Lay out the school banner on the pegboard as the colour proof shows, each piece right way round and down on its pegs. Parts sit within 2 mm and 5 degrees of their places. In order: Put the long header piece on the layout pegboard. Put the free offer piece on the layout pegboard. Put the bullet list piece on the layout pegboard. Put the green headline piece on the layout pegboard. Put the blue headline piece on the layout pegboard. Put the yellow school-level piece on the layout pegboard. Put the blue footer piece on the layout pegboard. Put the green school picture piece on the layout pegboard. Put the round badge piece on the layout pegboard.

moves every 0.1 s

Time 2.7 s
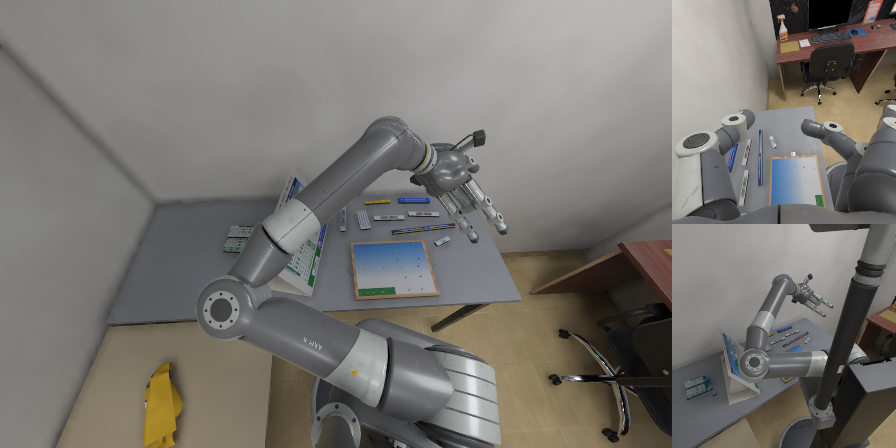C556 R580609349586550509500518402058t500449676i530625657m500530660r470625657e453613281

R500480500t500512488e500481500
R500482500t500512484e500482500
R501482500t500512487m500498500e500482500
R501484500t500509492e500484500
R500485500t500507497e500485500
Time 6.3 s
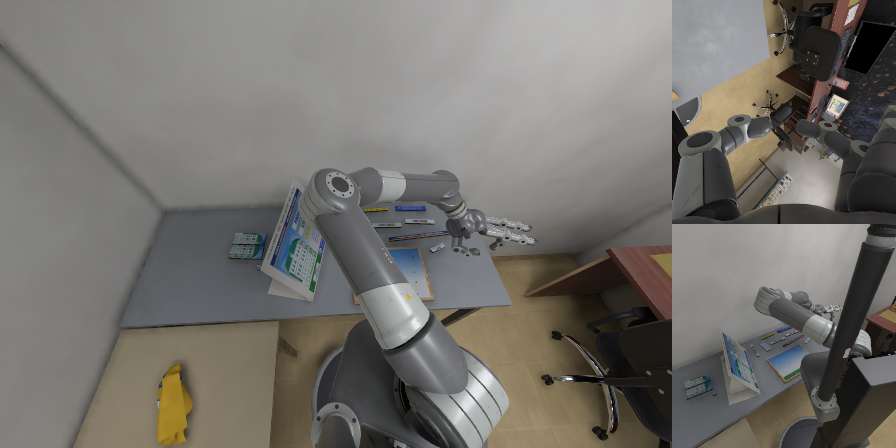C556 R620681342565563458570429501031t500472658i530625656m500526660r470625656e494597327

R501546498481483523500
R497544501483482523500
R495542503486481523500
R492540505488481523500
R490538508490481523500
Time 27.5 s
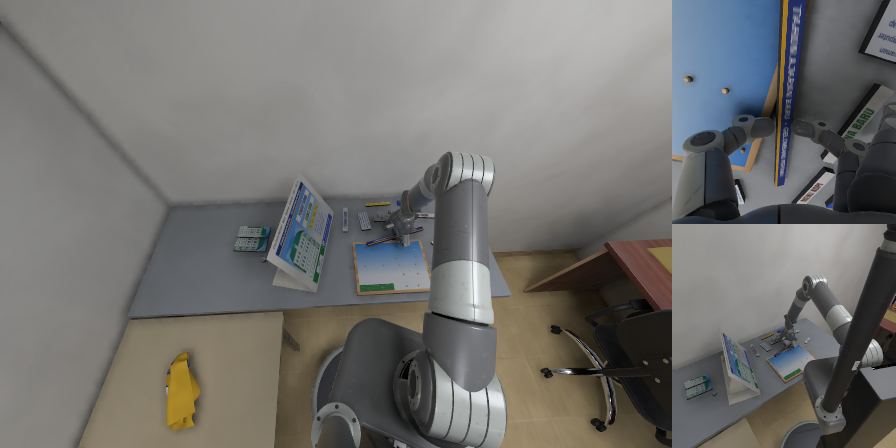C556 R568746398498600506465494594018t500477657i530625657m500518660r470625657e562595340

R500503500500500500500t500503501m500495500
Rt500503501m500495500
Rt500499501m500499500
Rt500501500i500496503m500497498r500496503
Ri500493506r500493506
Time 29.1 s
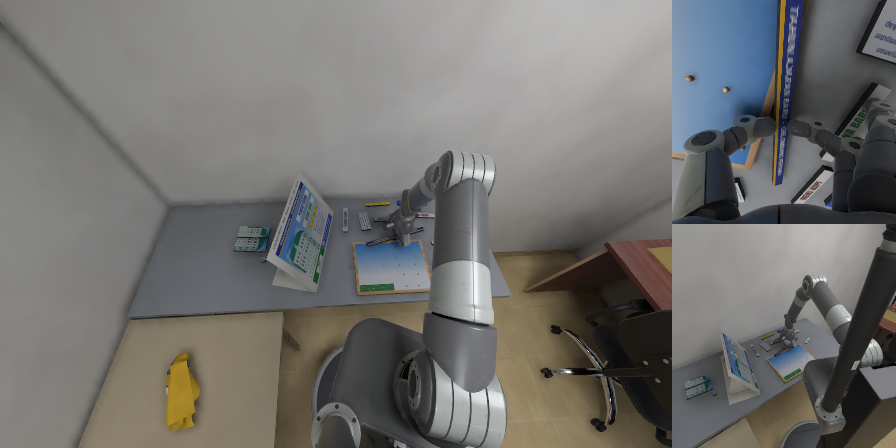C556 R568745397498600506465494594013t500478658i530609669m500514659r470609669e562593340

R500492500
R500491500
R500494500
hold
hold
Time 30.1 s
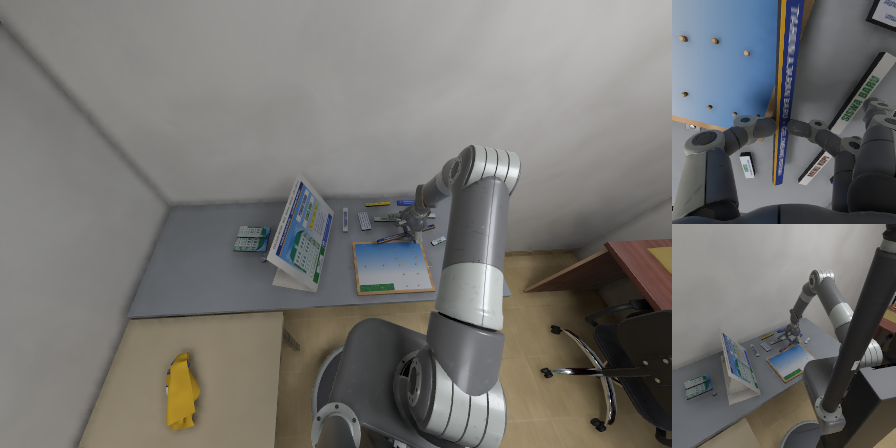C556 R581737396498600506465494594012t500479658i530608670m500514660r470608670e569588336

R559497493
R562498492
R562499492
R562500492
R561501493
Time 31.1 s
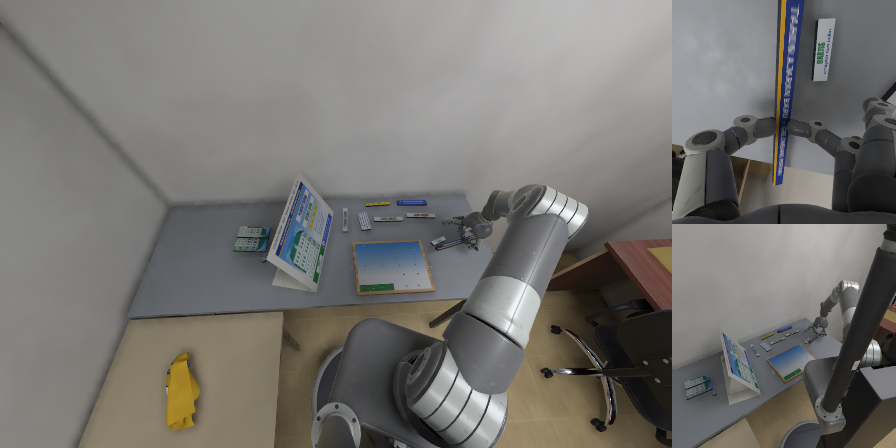C556 R644739388498600505465494594012t500479658i530608670m500514660r470608670e604604323

R516512498
R505512500
R501510500t500503498m500497500
R500507500
R500506500
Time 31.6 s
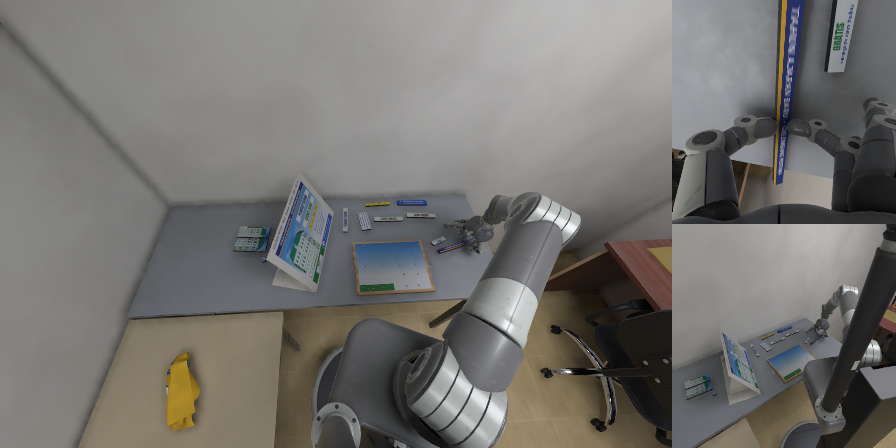C556 R647745388498600505465494594012t500480657i530608670m500514661r470608670e606611323

R500504500
R499503500
Rt500503499m500496498
R500501500
hold
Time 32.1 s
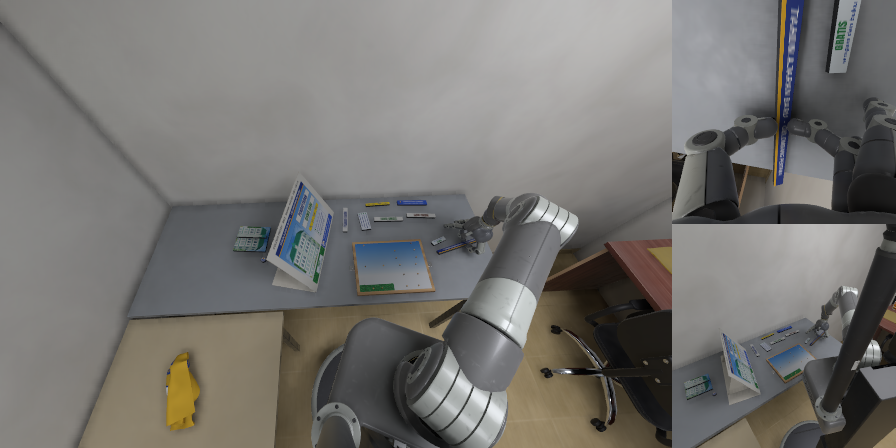C556 R647746388498600506465494594011t500480657i530608670m500514661r470608670e606612323

hold
Rt500502499m500497498
Rt500501500m500499500
Rt500499500m500501500
Rt500497500m500502500
Rt500496500i500501499m500505500r500501499
Rt500491500i500509494m500511499r500509494
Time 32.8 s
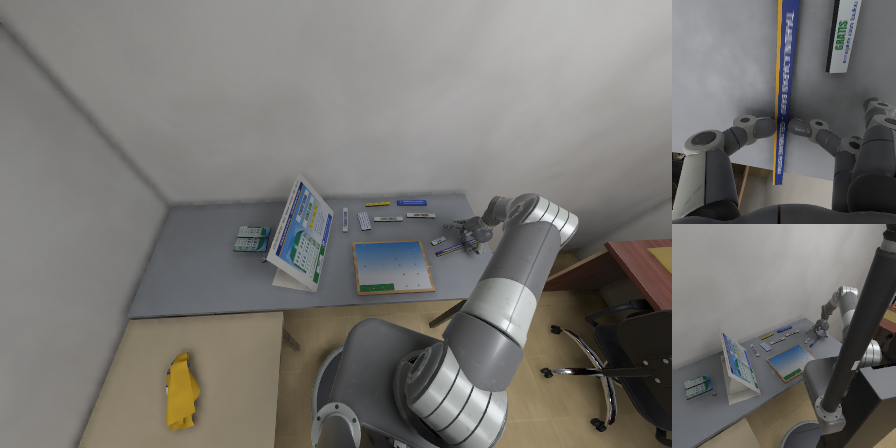C556 R647746388498600506465494594015t500478657i530608670m500516661r470608670e606612323

Rt500494500i500512491r500512491
Ri500513491r500513491
Ri500509493r500509493
Ri500506495r500506495
Rt500500501
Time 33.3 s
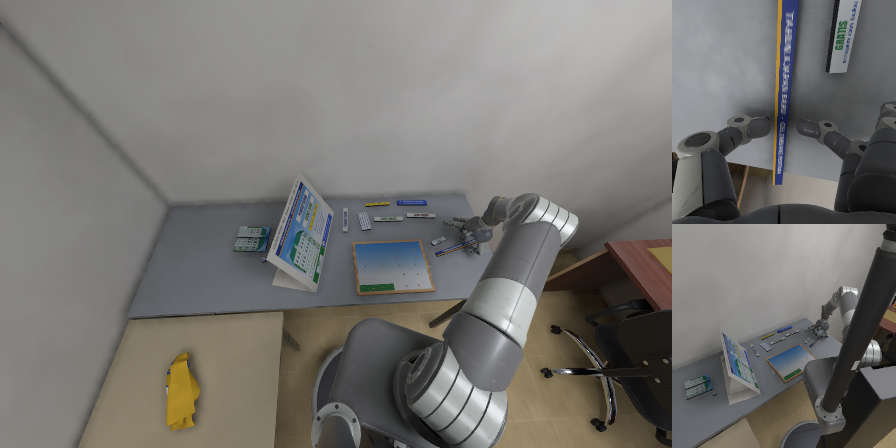C556 R647746388498600506465494594030t500472657i530623659m500526660r470623659e606612323

hold
R500499500
R500495500
R500490500
R500483500
R500479500
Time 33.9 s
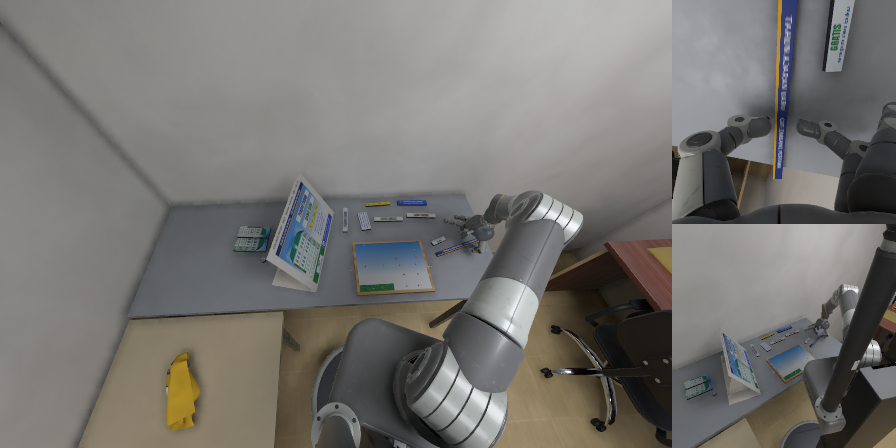C556 R647742388498600506465494594031t500472658i530624657m500526660r470624657e606608322

R500481500
R499486499
R500492500
hold
hold
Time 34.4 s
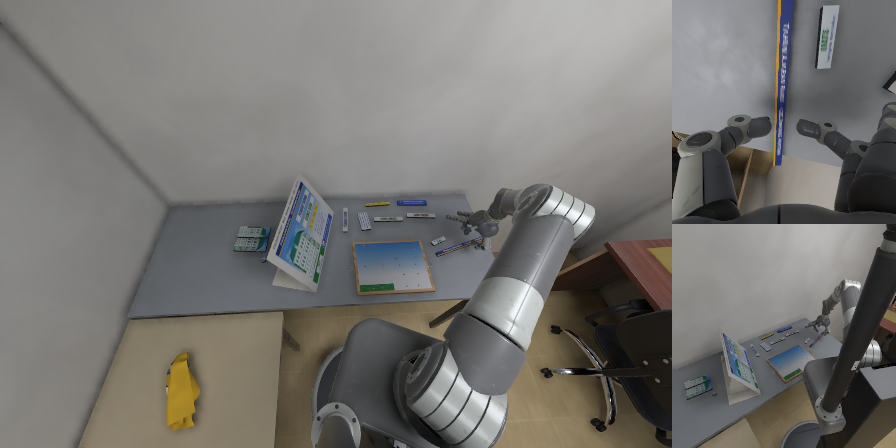C556 R647735388498600506465494594031t500472658i530624657m500526660r470624657e605603322

hold
R500507498500502500500
R500513497500504500500
R500511498500503500500
hold
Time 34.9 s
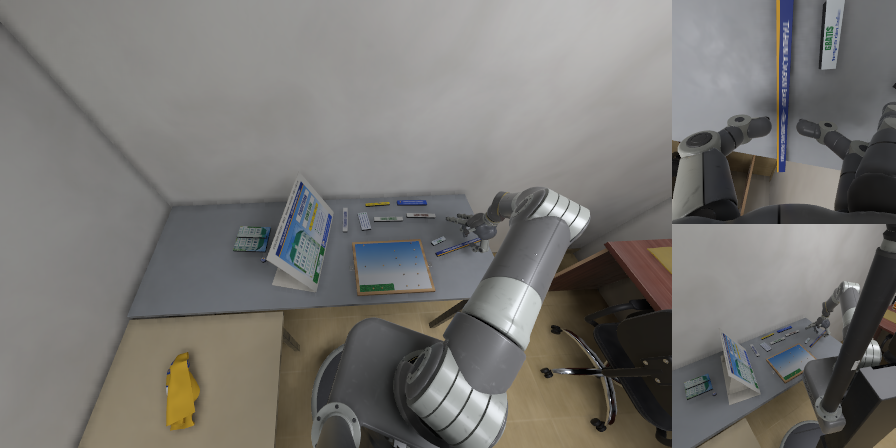C556 R647739387498600506469494595031t500472658i530624657m500526660r470624657e605605322

hold
hold
hold
R501509500500499500500
R501518500500498500500
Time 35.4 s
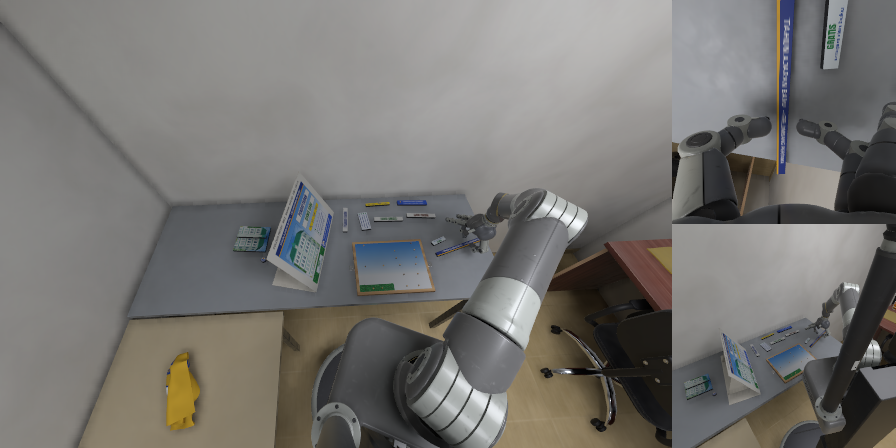C556 R647742387498600505468494595031t500472658i530624657m500526660r470624657e606607322

R500522500
R500519501500499500500
R500513500
R500508500
R500504500
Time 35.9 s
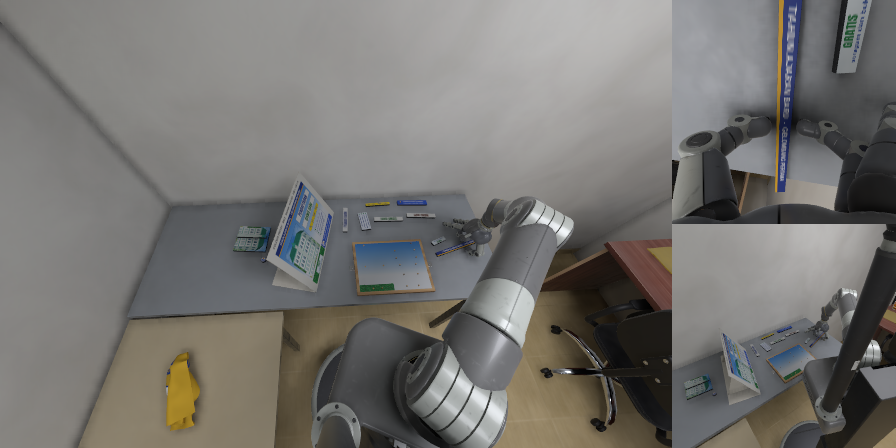C556 R647750387498600505467494594031t500472658i530624657m500526660r470624657e606615323

hold
hold
Rt500504500m500495500
Rt500505500
Rm500495500
Rt500503500m500495500
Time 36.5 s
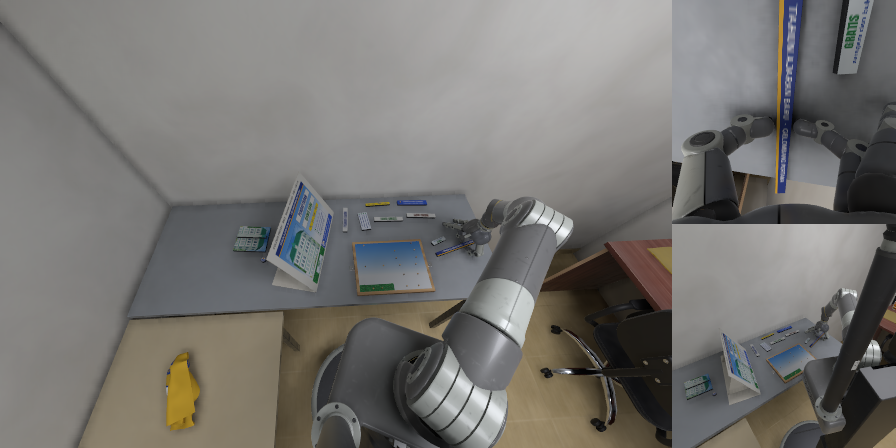C556 R647750387498600505467494594022t500476658i530624657m500522660r470624657e606615323

Rt500503500m500495500
Rm500495500
Rt500503500m500495500
Rt500499499m500499499
Rt500501499i500496503m500497498r500496503
Ri500493506r500493506
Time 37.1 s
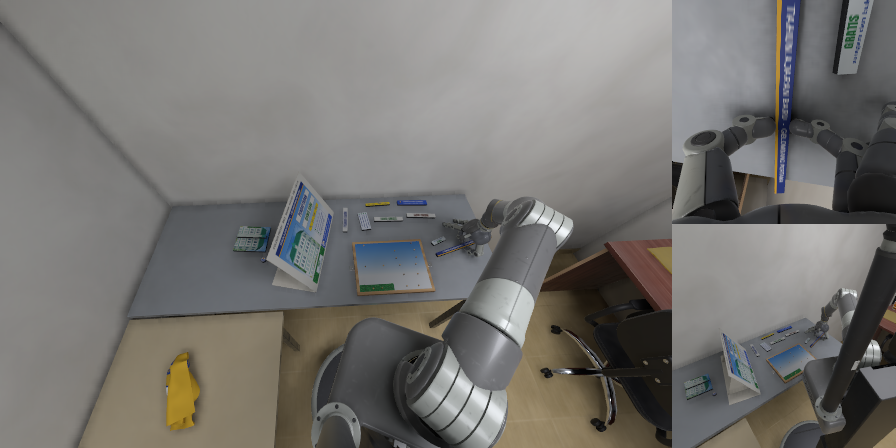C556 R647750387498600505467494594016t500478658i530622659m500517660r470622659e606615323

Rt500502499i500493506m500496498r500493506
Ri500492506r500492506
Rt500502499i500493505r500493505
hold
Ri500494504m500497499r500494504
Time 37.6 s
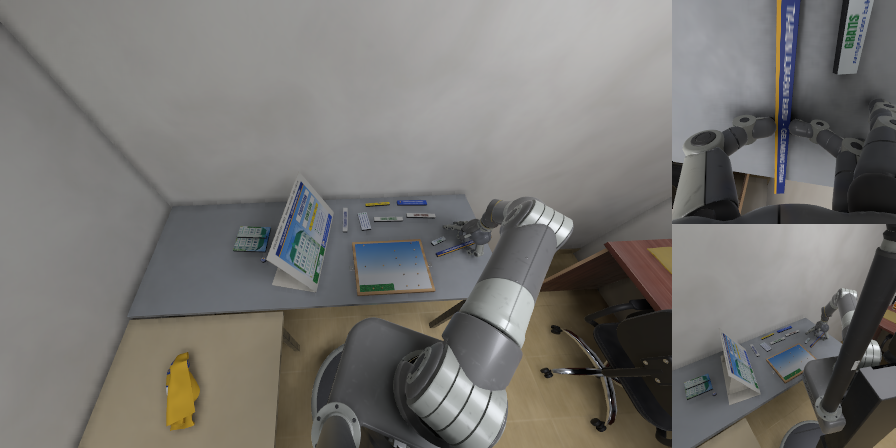C556 R647750387498600505467494594015t500478657i530613666m500516660r470613666e606615323

R500498500
R498490500
R495481500
R483478500501502500500
R468480500500503500500
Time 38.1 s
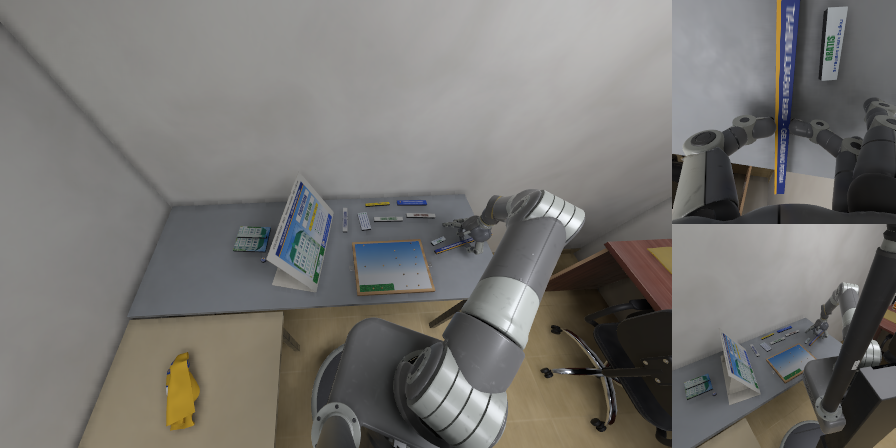C556 R641743387498600506469493595015t500478657i530608669m500516660r470608669e605607323

R453484500499504500500
R442488501499505500500
R438493500500506500500e464471514
R437495499500506500500
R437496499499505500500
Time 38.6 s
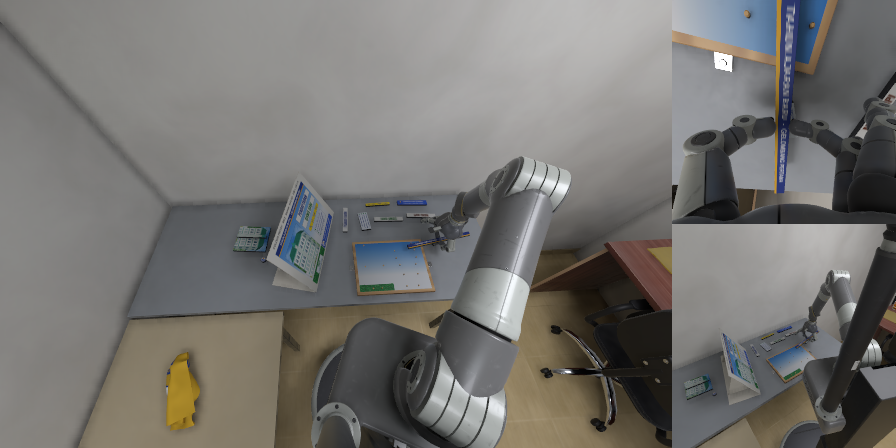C556 R610738387499600507478493597015t500478657i530608669m500516660r470608669e588590329

R437496500499505501500
R437498500499506501500
R438499500499506500500
R437499500500505500500
R438500500500505500500
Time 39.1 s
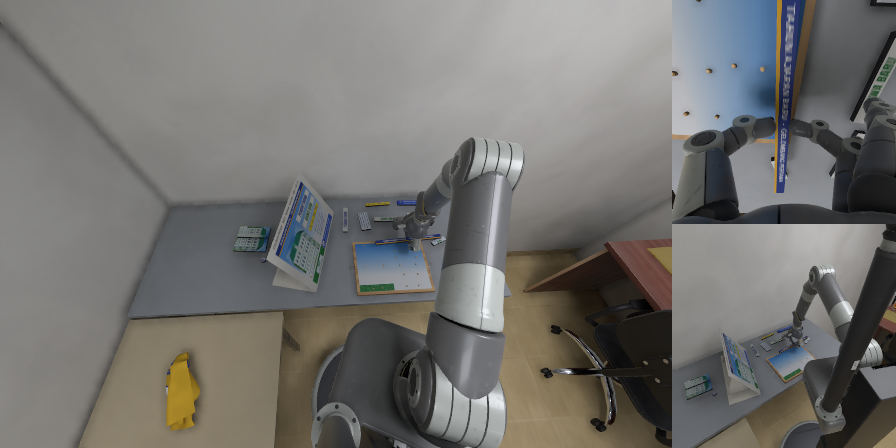C556 R575737387500600506489494599015t500478657i530608669m500516660r470608669e566582334

R445502499499505500500
R454504500500504500500
R469508500
R484512499500501501500
R494510500
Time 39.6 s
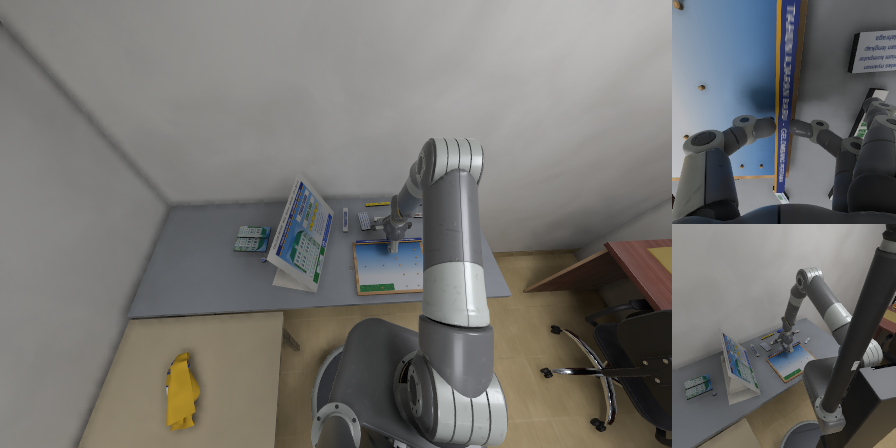C556 R557741387500600506495494600015t500478657i530608669m500516660r470608669e551584338

R499505500
R500502500500500500500
R500501500
hold
hold
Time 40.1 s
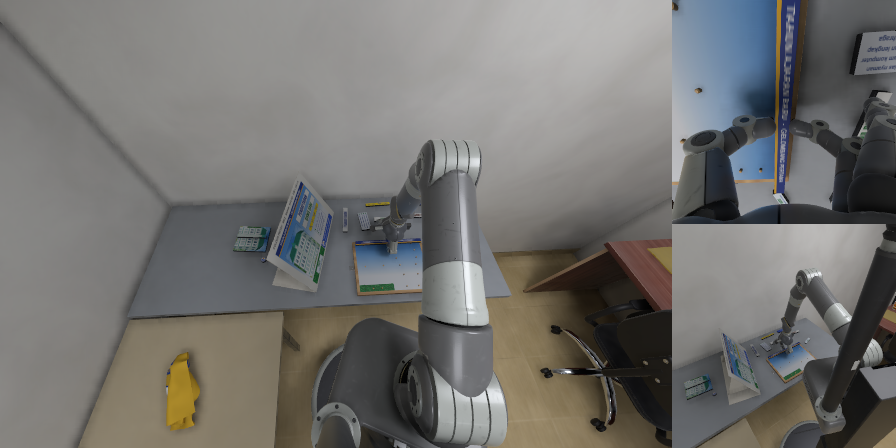C556 R557742387499600506495494600015t500478657i530608669m500516660r470608669e550585338

hold
R500503500
R501507500
R501508499
R500506500
R500505500
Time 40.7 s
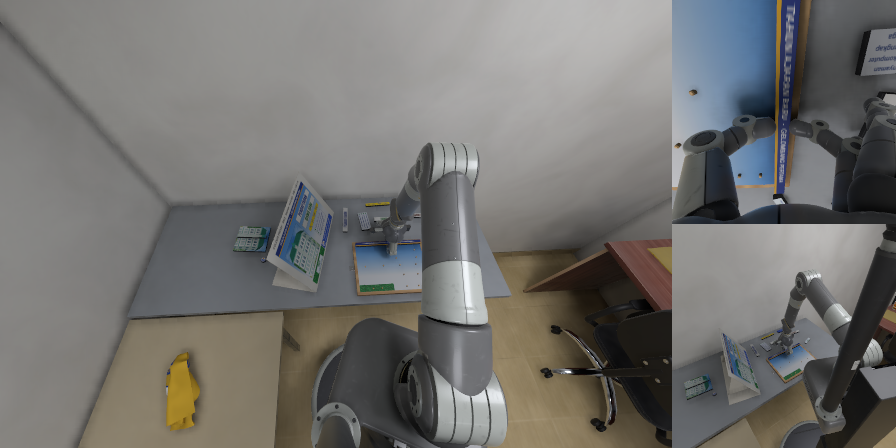C556 R557745387499600506495494600015t500478657i530608669m500516660r470608669e551588339

R500504500
R500503500
hold
hold
R501499500t500501500
Rm500499500
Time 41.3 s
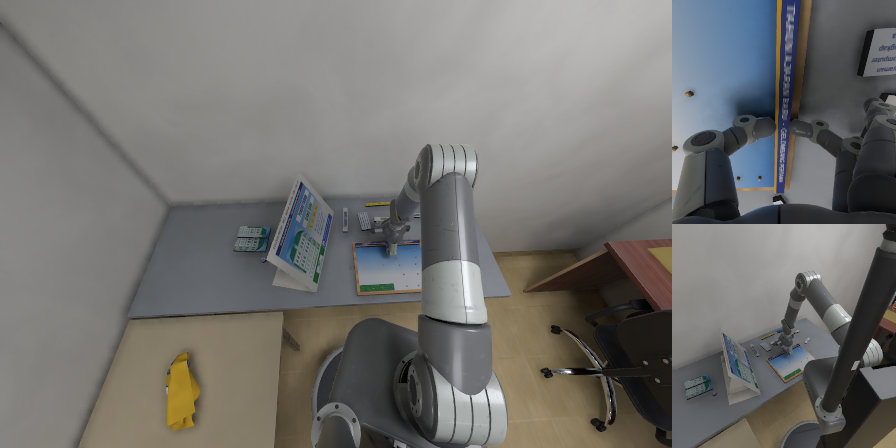C556 R557746387499600506495494600015t500478658i530608669m500516660r470608669e551589339

Rt500499500m500501500
Rt500498500m500502500
Rt500496500m500504500
Rt500495500m500505500
Rt500494500i500508495m500508500r500508495
Rt500496500i500512492r500512492
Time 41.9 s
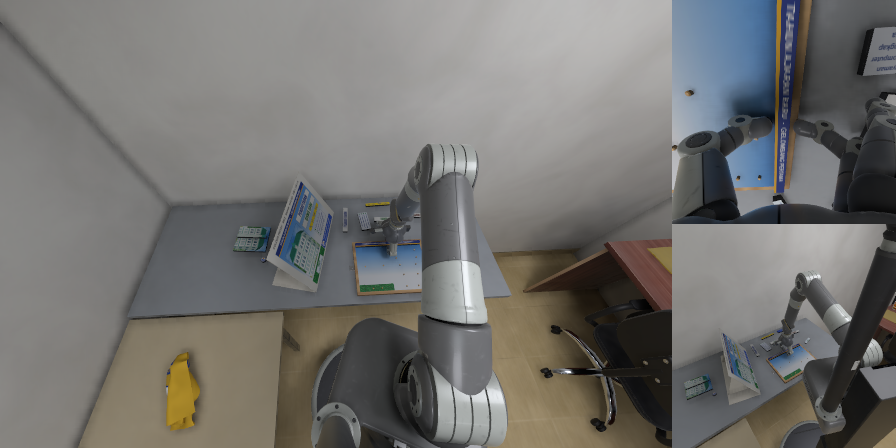C556 R557746387499600506495494600028t500472658i530613667m500523660r470613667e551588339

Rt500498500i500512491r500512491
Ri500508493r500508493
R500498500i500505496
R504490500r500505496
R511484500500498500500i500505496r500503497
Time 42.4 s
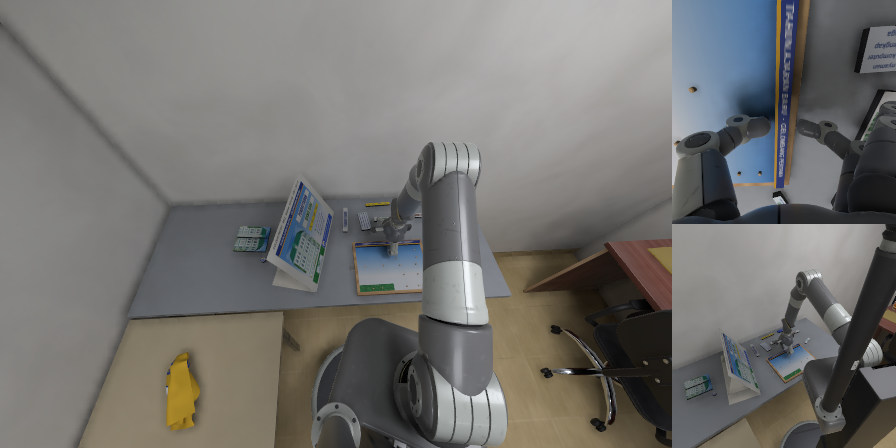C556 R558743387500600506494494600032t500471658i530623659m500526660r470621660e552587339

R528484502500495500500r500505496
R544488504500492500500
R558493506500490500500i500501499
R565496507500489500500
R568498507500488500500
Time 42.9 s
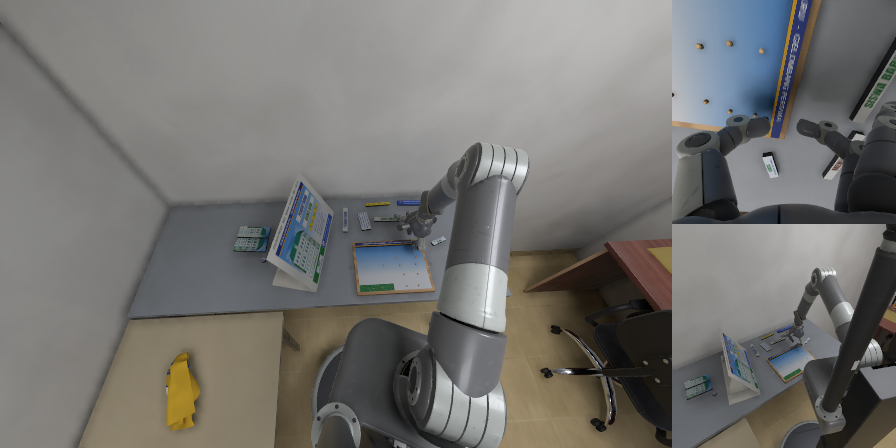C556 R583738390499600506479494598032t500471658i530623658m500526660r470624657e570586335

R567499506500488500500
R564500505500489500500
R557501505500490500500
R543503504500493500500
R528504503501495500500
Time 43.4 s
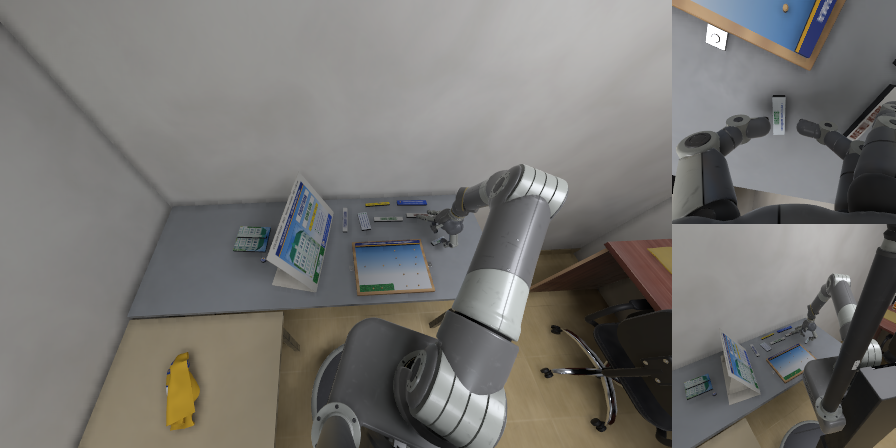C556 R616739392497600505459494591032t500471658i530623658m500526660r470624657e591595329

R512503501
R503500500
hold
hold
hold
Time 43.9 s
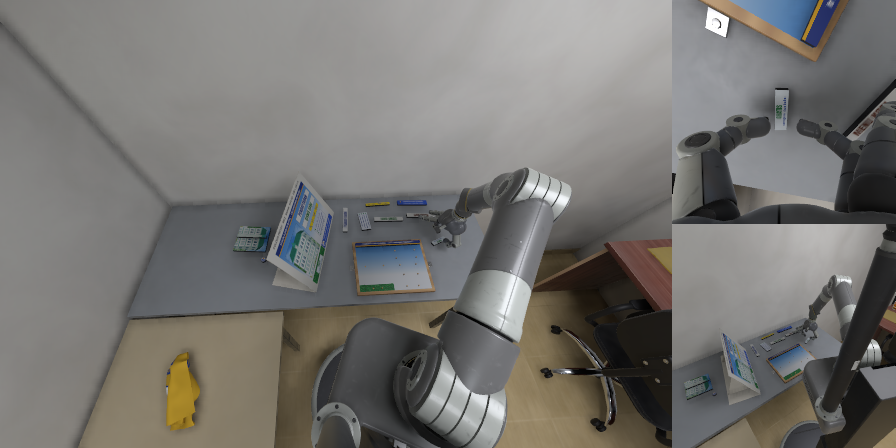C556 R618740393498600506458494591032t500471658i530623658m500526660r470625657e593597328

R500502500
R500509500
R500517500
R501520501500499500500
R500518500
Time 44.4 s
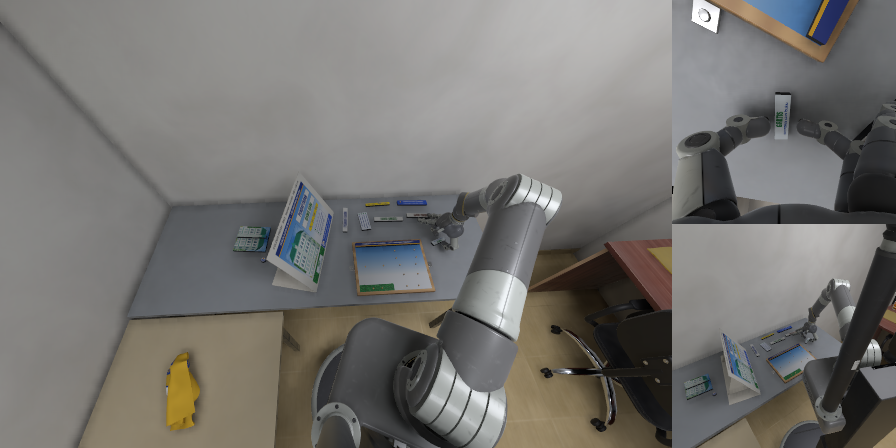C556 R618747393497600505458494590032t500471658i530623658m500526660r470625657e594602329

R500514500
R500509500
R500504500
hold
hold
Rt500505501m500495500
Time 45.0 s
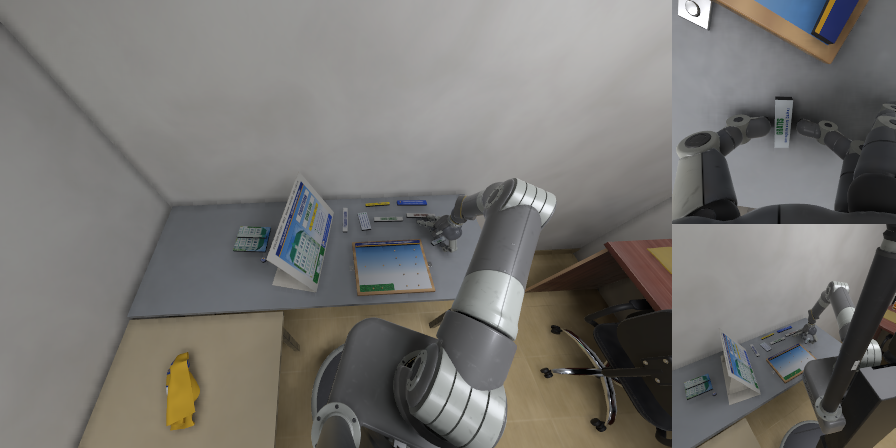C556 R618750393498600506457494590032t500471658i530623658m500526660r470625657e594606330

hold
Rt500505500m500495499
Rt500504500m500495500
Rm500495500
Rt500503500m500495500
